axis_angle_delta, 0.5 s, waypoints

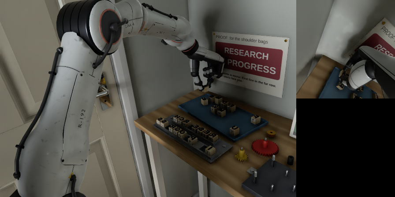R 796 -151 76, 0 0 -100, 77 -64 0, 7, tips 22 45 176, 22 85 178, 9 62 95, -14 57 85, -30 58 76. Camera -93 -308 494, 80 39 -45, 36 -92 -15

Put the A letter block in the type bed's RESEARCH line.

position: -14.1 0.8 0.3; rotation: 0.04 0.09 1.00 4.4; gripper: 0.0; thumb: 0.1 1.2 -0.3; index: 0.2 -1.2 -0.4; middle: 0.0 0.1 -0.7; ring: 0.0 0.3 -0.5; little: 0.0 0.1 -0.4
